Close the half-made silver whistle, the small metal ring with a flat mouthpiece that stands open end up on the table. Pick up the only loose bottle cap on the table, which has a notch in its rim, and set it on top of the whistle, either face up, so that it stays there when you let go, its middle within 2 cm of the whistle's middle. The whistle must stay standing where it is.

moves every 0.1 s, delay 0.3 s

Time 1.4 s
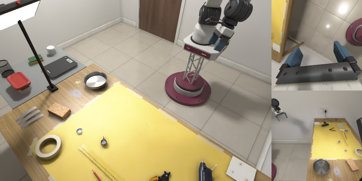C547 R607633459468594486507517598094e651498593

hold
R496501498
R490502495
R482504490501499501500
R473506486501498502500
R463508481501497503500
R456510477501496504500
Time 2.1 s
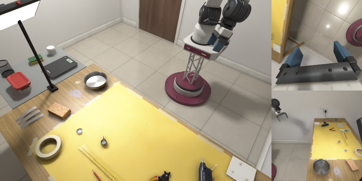C547 R604633457468594486507517598094e650499592

R452511474501496505500
R451511474501496505500
R450511474501495506500
R450511473501495506500
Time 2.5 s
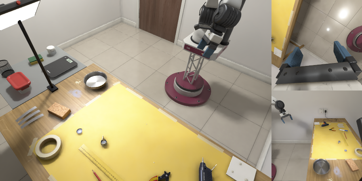C547 R590636450465593486502516599094e645501581

R450511473501495506500
R450510473501494507500
R450510473501494508500
R450510473501494508496
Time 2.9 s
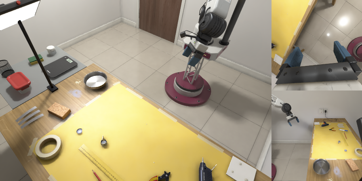C547 R566642438459590485493513599094e635507566

R451511473500494507500
R450511473500494507492
R450511473500494508500
R450511473500494508492
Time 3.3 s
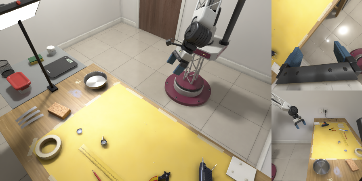C547 R547646428452586484484510598094e625514553

R451511473500494508500
R450510473500494508496
R450510473499493507500
R451511473499493507496
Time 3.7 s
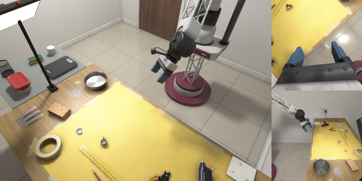C547 R522651415444580479474507596082e614523541

R451511474499494507500
R451511473499494506496
R450511473499494506500
R451511473499494506496
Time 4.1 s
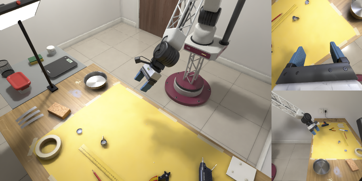C547 R501656404439574474464503593074e602534531

R451512474498495505500
R451513474498495505496
R452513473499495504500
R453515475499495502500
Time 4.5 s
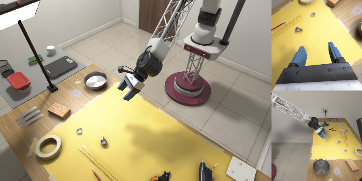C547 R479661393435569468456501590066e590547522

R454516476499495502496e471544484
R454519475499495501500e473553486
R455522476499496500500e473558486
R457524477500496500500e474562486
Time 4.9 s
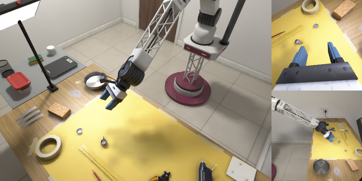C547 R458667382435566463450500587058e576561513

R463523479500497501500e477557487
R470521484499498501500e481545489
R479517488e485530491
R486511492e490518493
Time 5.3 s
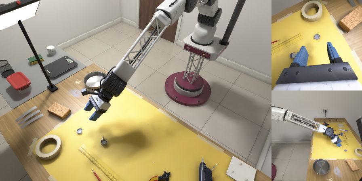C547 R441676374437566460446500584058e565586507

R492507495e494510495
R496504497
hold
hold
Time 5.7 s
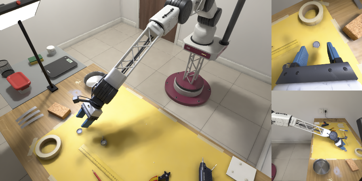C547 R431683368437566458444500583058e558600503

R500499500
hold
hold
R496502496500500500496
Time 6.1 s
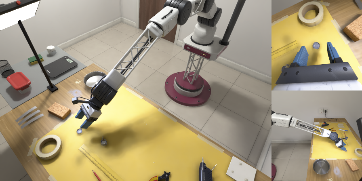C547 R430684368437566458444500583058e557601502

R492505492500500500488
R488510489
R486512487
R489513489
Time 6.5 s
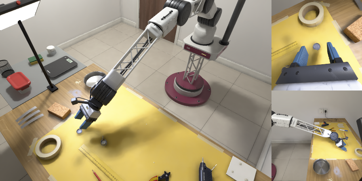C547 R429684367437565458444500583058e557602502

R494512493
R497508497
R499503499
R500502500
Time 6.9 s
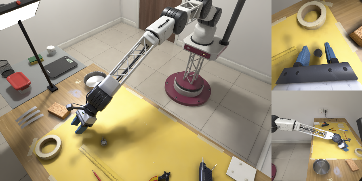C547 R424690362437566458444500583046e553614498

hold
hold
hold
R500503501
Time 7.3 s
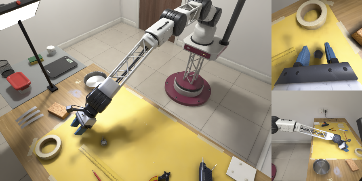C547 R423691362437566458444500583046e552616498

R500506501500499500500
R501506500
R500504500
R500502500
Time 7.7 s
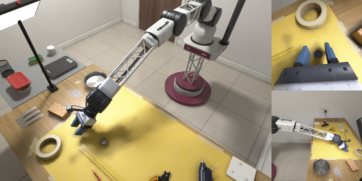C547 R423692362437566458444500583046e552616498

hold
R500500500500500500476
R500500500
hold
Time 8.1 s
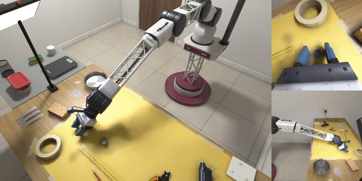C547 R423694362438566457444500583046e552617498

hold
hold
hold
R500499500
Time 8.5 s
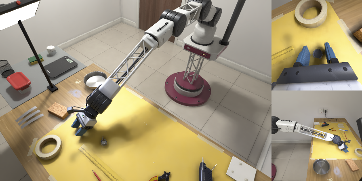C547 R424694362438566457444500583041e552617498

R501495499
R502489498
R506481496500499500500
R512477493500498500500
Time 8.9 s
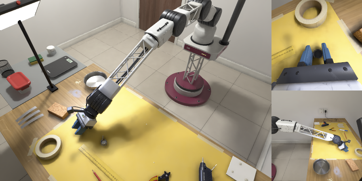C547 R424693362438566457444500583030e552617498

R523477486500497500500
R532481479500496500500
R537490476501495500500
R537496477500495500500
